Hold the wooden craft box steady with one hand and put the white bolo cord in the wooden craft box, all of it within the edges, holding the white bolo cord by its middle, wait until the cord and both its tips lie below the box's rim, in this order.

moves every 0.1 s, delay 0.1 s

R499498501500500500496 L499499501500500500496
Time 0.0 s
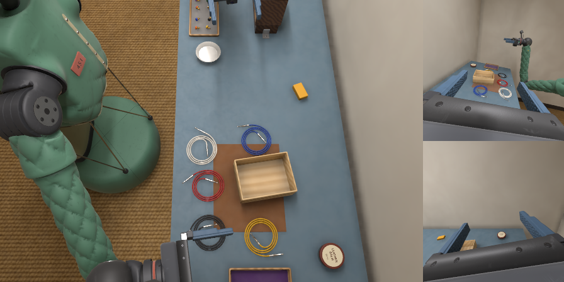C570 R517649245599507515516489402110e423764232 L522668398511507401401506489110e466694564

R500502504500500501500 L497501497501499501500
R501508509500500503487 L495503492502496501488
R501510510500500503500 L494503489502495501500
R501508508500500502500 L494503491501496501500
R502508508500500503500 L495503492501496502500e504482497
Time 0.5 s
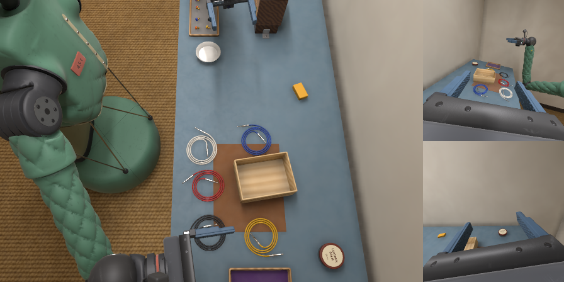C570 R518653248598511515516490402097e422764233 L520670394516509402401504484098e466686564

R502508509500500503500 L495503493502496502500e504479496
R501508509500500503500 L495503492502497501500
R500507508500500503500 L495502492502496501500e503463493
R501507507500500502489 L495503493502496501490e500453493
R501507507500500502500 L492503493502498501500e503472492
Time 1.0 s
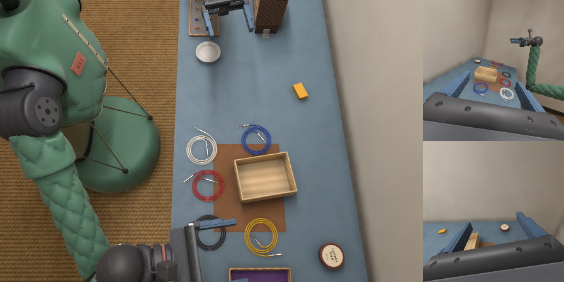C570 R519658252598516515516491402097e421765233 L518672389523513404403502477098e467669562

R501508508500500503500 L492504492502497502500e510507493
R502508509500500503500 L495505492502496502500e515524491
R502508509500500503500 L496503492502496501500e515525492
R501508509500500503500 L495502492501496501500e514521490
R500507508500500502500 L495502492501496501500e512515492
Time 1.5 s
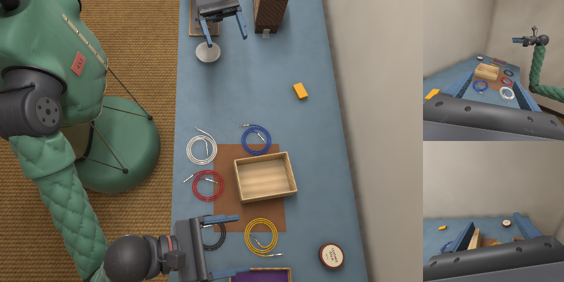C570 R521664256597521515517492402086e419766233 L516675385528517406404500471088e471670559

R500507508500501502500 L495503492501496501500e512511490
R501508508500501503500 L495503492501496502500e512512491
R502510510500500504488 L494503491502496502490e514514489
R505520518500500506500 L490510482504492503500e526521475
R508533527500500510477e497504502 L485515471506487505485e540522459
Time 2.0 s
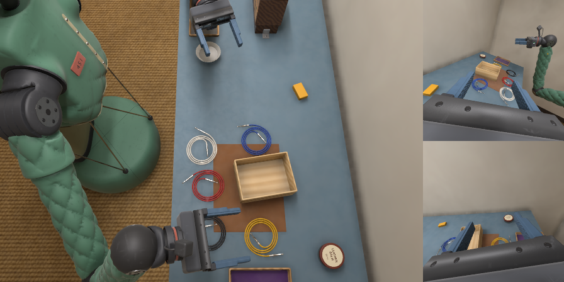C570 R522670261595527514516493402081e418767233 L513677379535522409407498463078e477677554

R509541532500500512500e499504500 L482517465507484506500e546516446
R509541532500501512489e501502499 L482517466507484506490e545507440
R508538533500501512500e502500501 L481515466507484505500e543499434
R507539533500500512491e504501503 L480516466507484505490e541493428
R506535529500500511500 L480516467507484506500e537490425
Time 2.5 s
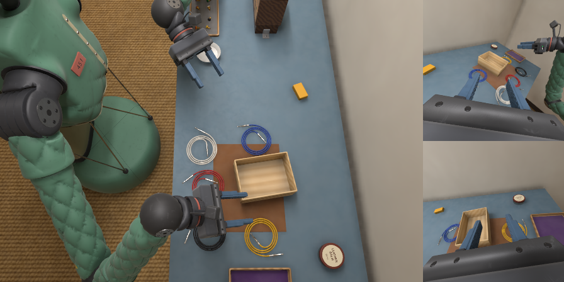C570 R528693278587547513516497401044e417768234 L504687360557537426422495438050e500683525

R505530526501500509497 L480518466507484506491e532490419
R504521519501500507500 L479519465507484506500e526489414
R502514513500500505500 L478522463508484506495e521493411
R500504506 L478522463507486506500e513498414
L477525464506488505500e507501422
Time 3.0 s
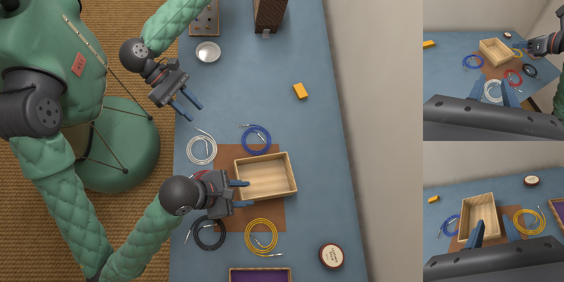C570 R530707289580559512516500401040e420769235 L493699340570553451444497417034e517677479

L479524468505490504500e502487435
L483522473503492503500e497472448
L488516481502494502500e495469463
R499498502 L491511488502497501500e496483476
L495505494501499501500e498496488
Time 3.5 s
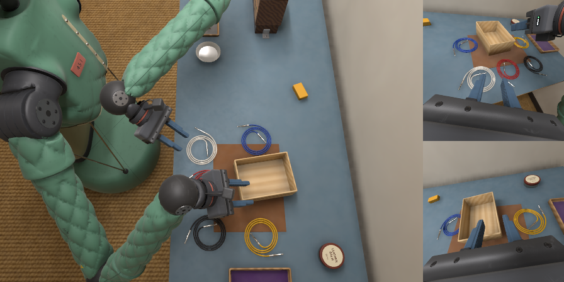C570 R530707289580559513516500401040e420769236 L485711325573560467459500409034e517666446

Le500503497
hold
hold
R499498500
hold
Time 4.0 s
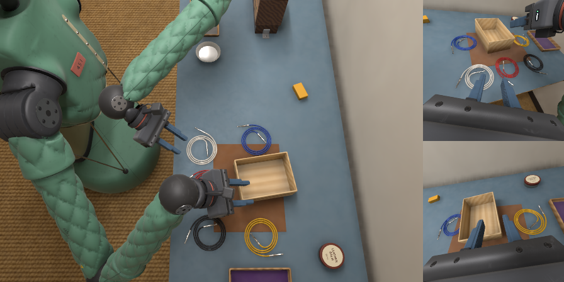C570 R530707289580559513516500401040e420769236 L484712323573561467459500409034e517665442

L499498501
R499496501 L498497502
hold
hold
hold
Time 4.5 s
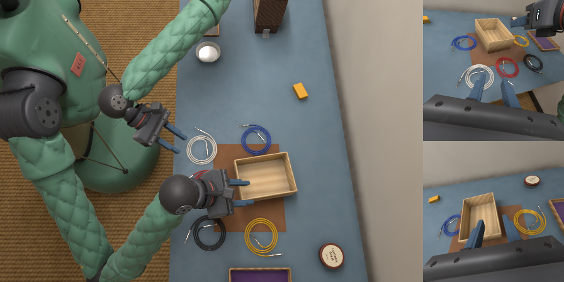C570 R530706289580559513516500401040e420768235 L484711324573561467459500409034e517665443

R505503501 L503504499
R512509501500500500497 L507510496
R518515501 L511516494
R520519501500499500500 L513520493
R514520501500499500492 L514521493
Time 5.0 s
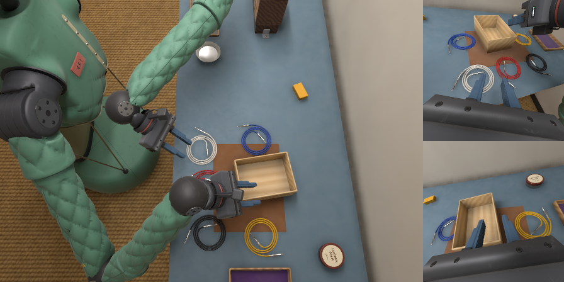C570 R537711289580559513516500401037e421770237 L488717322573561468459500409034e517668443

R507520501500500500485 L514520493
R502517501 L510515494e500508498
R500514501500500499500 L507511496e500507498
R499508501
L500500501
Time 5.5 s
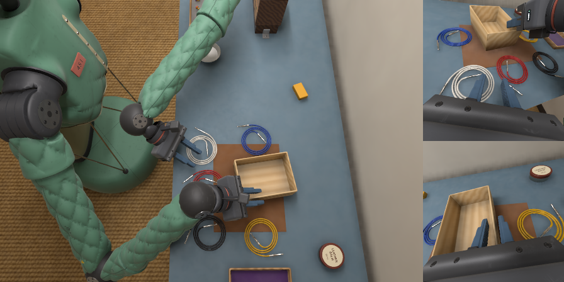C570 R540722289580559514517500401022e416775240 L494727318573561468459500409034e518673442

hold
R499498500500500500478 L499498501500499500500
hold
hold
hold
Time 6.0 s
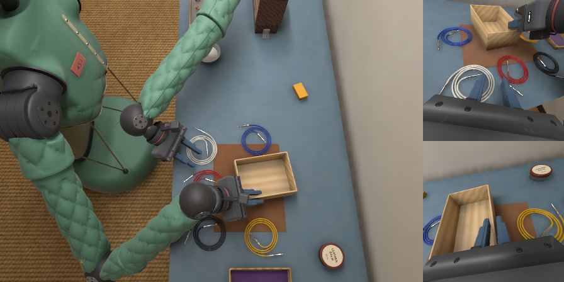C570 R540722289580559514517500401005e415776240 L494727318573561468460500408034e518673442

hold
hold
hold
hold
R499498502
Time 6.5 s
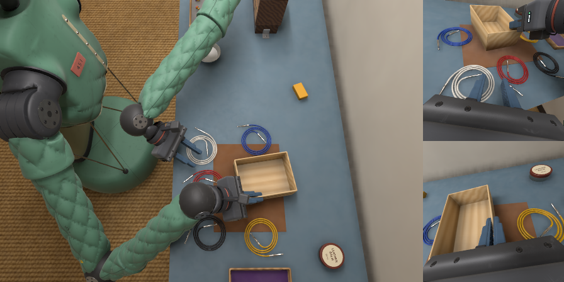C570 R540722289580559513517500401004e415776240 L494727318573561468460500408034e518673442

hold
hold
hold
L499499500500500500466
hold
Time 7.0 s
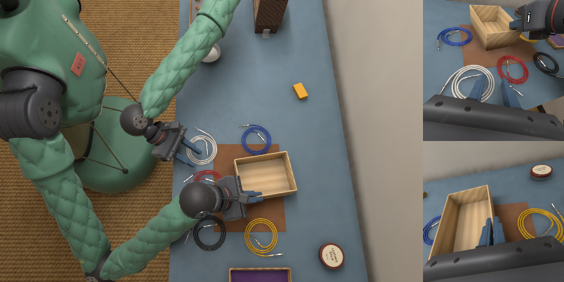C570 R540722289580559514517500401004e415776240 L494727318573561468460500408034e518673442

hold
hold
hold
hold
L499500500
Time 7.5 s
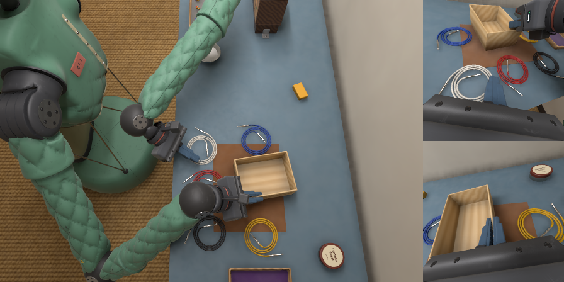C570 R540722289580559514517500401004e415776240 L494727318573561468460500408000e518673442

L500504499
L500507499500501499500
L499507500
L499506501
L499505501
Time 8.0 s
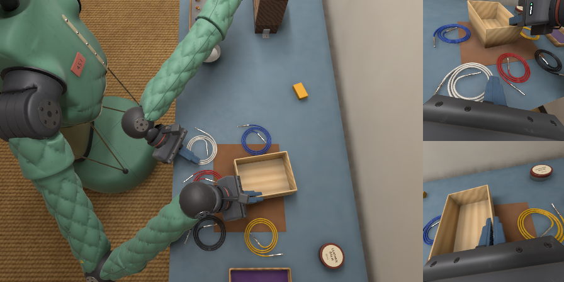C570 R540722289580559514517500401004e415776240 L495730317573560468459501409000e518675441

L499503501
R499498501
L499502500500500501500
R499498501
hold
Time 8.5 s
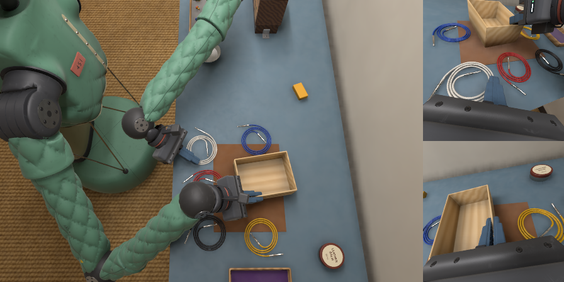C570 R540722289580559514517500401004e415776240 L495731317573560467459500409000e518676441

hold
hold
L498502498500500501511
L497501496500500501523
L496501494
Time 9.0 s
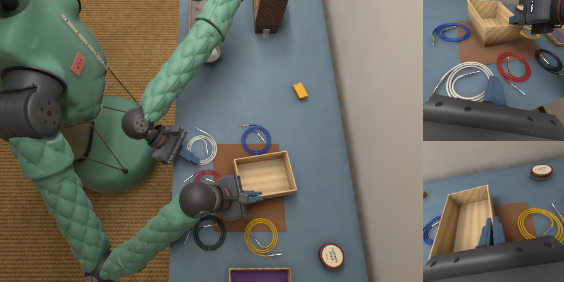C570 R540722289580559514517500401004e415776240 L494731317573560467459500409000e518676441

L496501494500500500525
L496501494
L496500495501500501500
L497496497504501500500
L498492499507501498490e497484490
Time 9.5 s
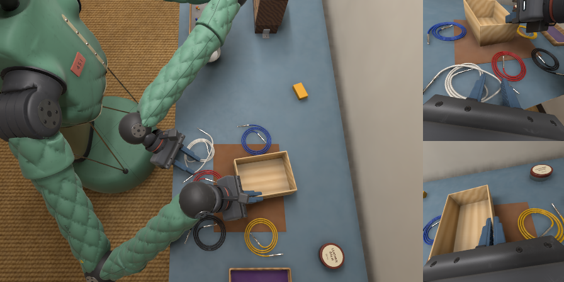C570 R540722289580559514517500401004e415776240 L493731314573560468460501409034e517677437

L501491506507500496488e497484493
L503493511507500496500e499487501
L503497509
hold
L499498501
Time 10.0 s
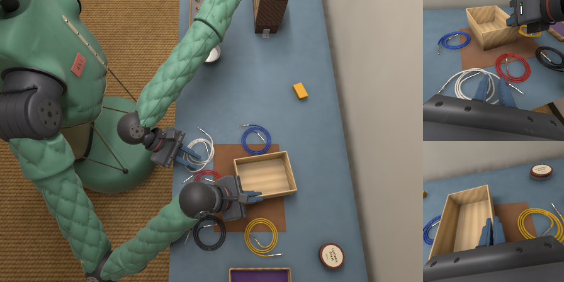C570 R540722289580559514517500401004e416776240 L494728316576560474459513410022e516669435

hold
hold
hold
hold
hold
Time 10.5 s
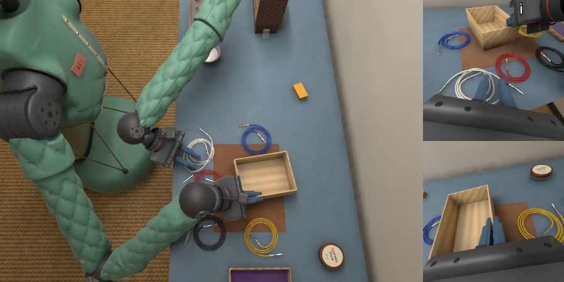C570 R540722289580559514517500401004e416776240 L494728316576560474459513410022e516669435

hold
hold
hold
hold
hold
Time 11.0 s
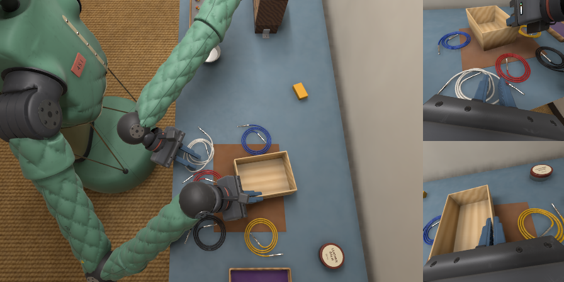C570 R540722289580559514517500401004e416776240 L494728316576560474459513410022e516669435

hold
hold
hold
hold
hold
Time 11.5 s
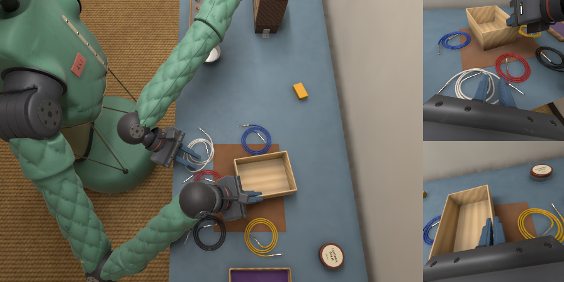C570 R540722289580559514517500401004e416776240 L494728316576560474459513410022e516669435

hold
hold
hold
hold
hold
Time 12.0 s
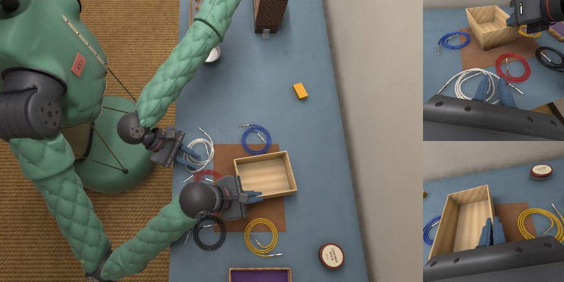C570 R540722289580559514517500401004e416776240 L494728316576560474459513410022e516669435

hold
hold
hold
hold
hold
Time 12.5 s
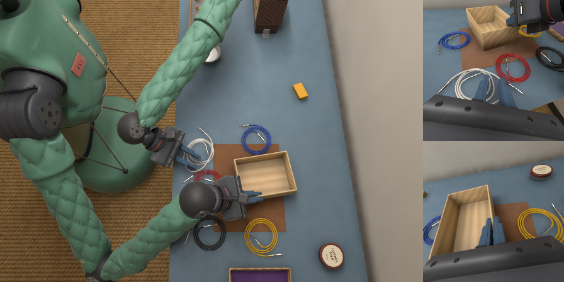C570 R540722289580559514517500401004e416776240 L494728316576560474459513410022e516669435

hold
hold
hold
hold
hold
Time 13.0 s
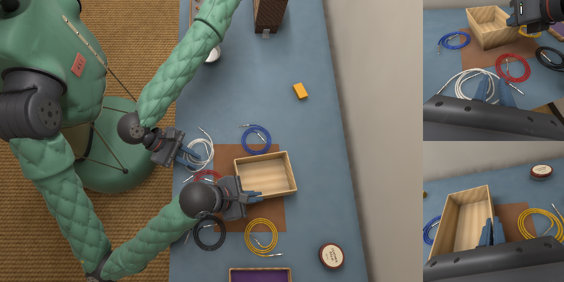C570 R540722289580559514517500401004e416776240 L494728316576560474459513410022e516669435

hold
hold
hold
L498500499500500500488
L498501497
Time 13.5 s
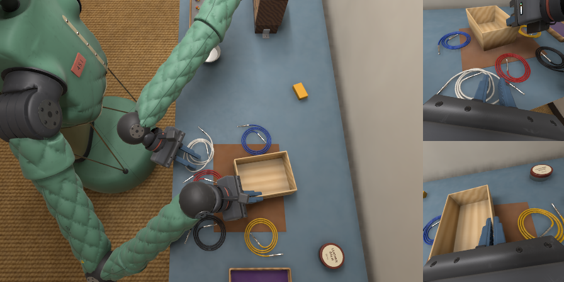C570 R540722289580559514517500401004e416776240 L494728316576560474459513410022e516669435

L498502498
L499502500
L499502501
L499503502
L499504501
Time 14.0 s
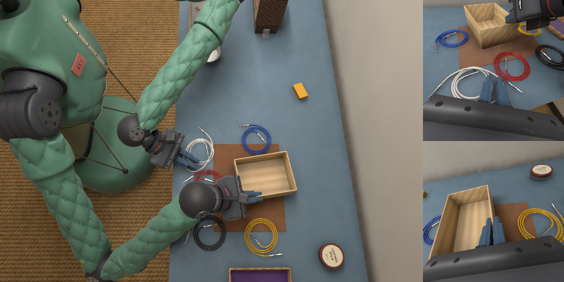C570 R540722289580559514517500401004e416776240 L494730315576560474459513410010e516670434

L499504501
L499502501
hold
hold
hold
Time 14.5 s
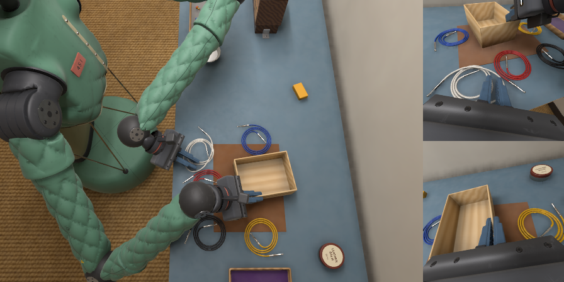C570 R540722289580559514517500401004e416776240 L494731315576559474459513410010e516671433

hold
hold
L499502501500500501497
hold
hold
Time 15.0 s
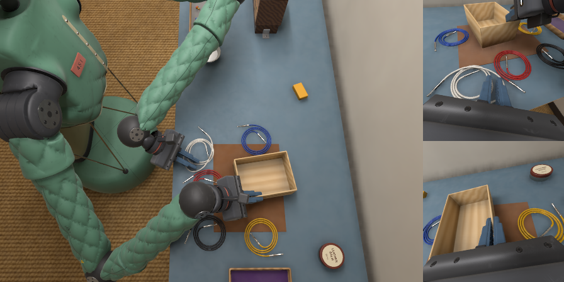C570 R540722289580559514517500401004e416776240 L494731315577559474459513410007e516671433

L499502500500500501497
hold
hold
L499501500
L499498500
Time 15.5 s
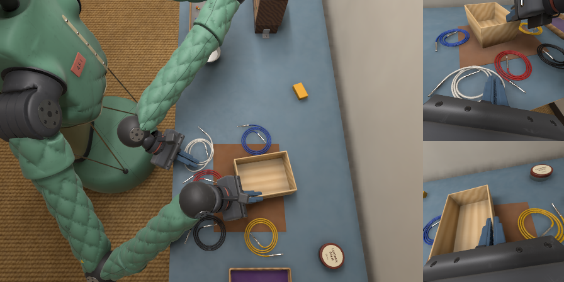C570 R540722289580559514517500401004e416776240 L494731316577559475460514409003e516671433

L499494500500500501504
L499489500
L499488501
L499492501
hold
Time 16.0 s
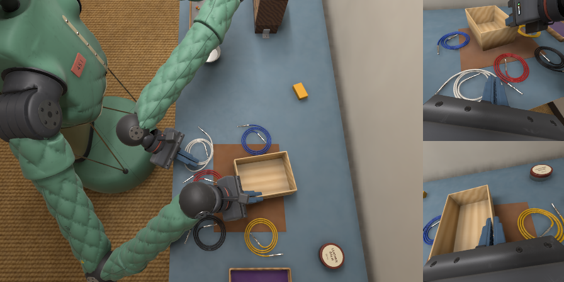C570 R540722289580559514517500401004e416776240 L494728315576560475460513410003e516669434

hold
hold
hold
hold
hold
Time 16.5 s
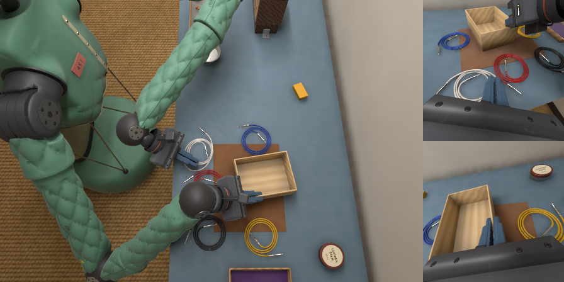C570 R540722289580559514517500401004e416776240 L494728315576560475460513409003e516669434

hold
hold
hold
hold
hold
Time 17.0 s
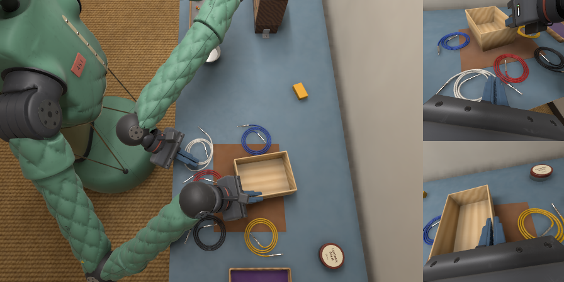C570 R540722289580559514517500401004e416776240 L494728315576560475460513409003e516669434

hold
hold
hold
hold
hold
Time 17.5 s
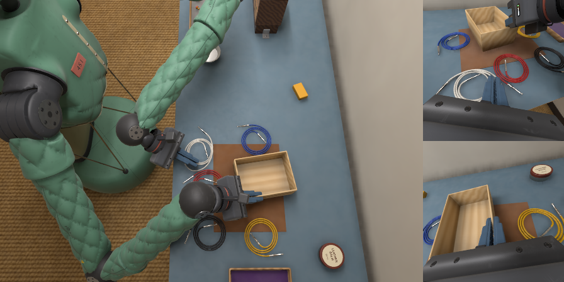C570 R540722289580559514517500401004e416776240 L494728315576560475460513409003e516669434

hold
hold
hold
hold
hold
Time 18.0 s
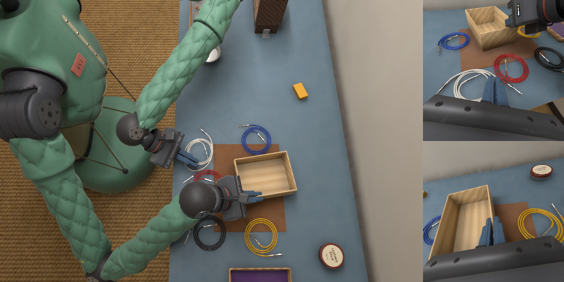C570 R540722289580559514517500401004e416776240 L494728315576560475460513409003e516669434

hold
hold
hold
hold
hold
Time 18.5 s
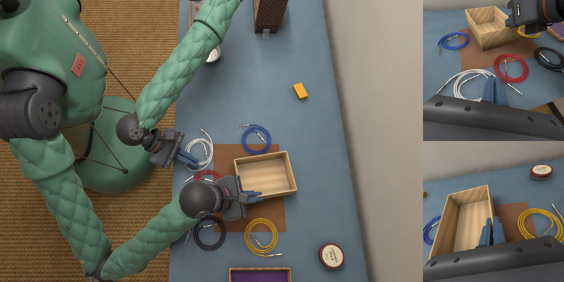C570 R540722289580559514517500401004e416776240 L494728315576560475460513409003e516669434

hold
hold
hold
hold
hold
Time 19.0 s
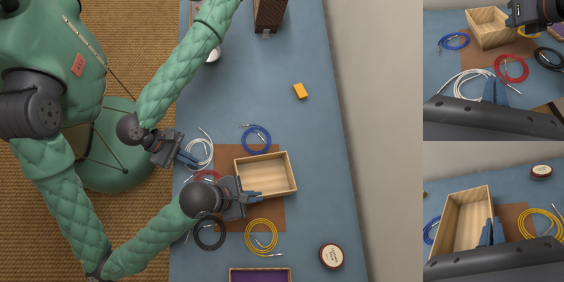C570 R540722289580559514517500401004e416776240 L494728315576560475460513409003e516669434

L499492502
L500484504
L502473509e500485512
L504463515
L506455519499502500500
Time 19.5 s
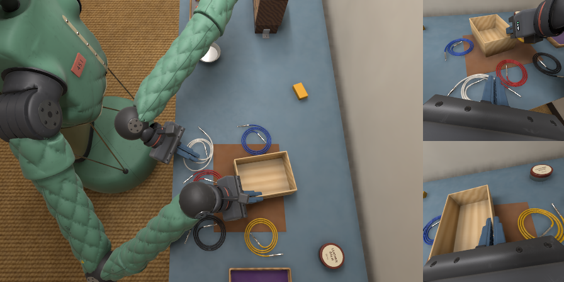C570 R540722289580559514517500401004e416776240 L495719318576560475460513409003e516665437

L507452521499503500500
L508449523499504500500e498477539
L507451522499505500500e496477539
L506450519499505500500
L504451514499506500500
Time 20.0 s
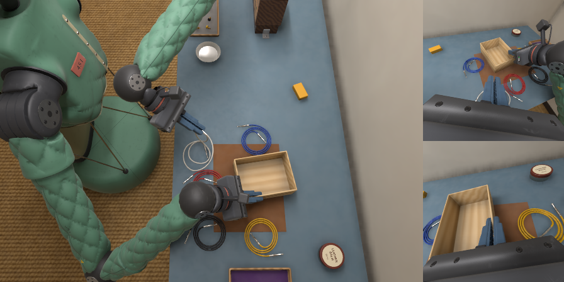C570 R540722289580559514517500401004e416776240 L499692329574559468453512413003e515651456

L502451508499507500500
L501450504498507500500
L499451502498506500500e494485516
L499451501499506500500e494485514
L498452500499507501500e494488511
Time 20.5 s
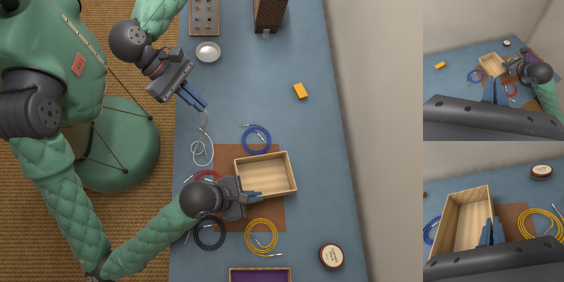C570 R540722289580559514517500401004e416776240 L500666332569559458443509419003e511641470

L499456501498507501500
L499461501498506500500
L499467501498506500500
L499471501498507500500
L499473501499507500500
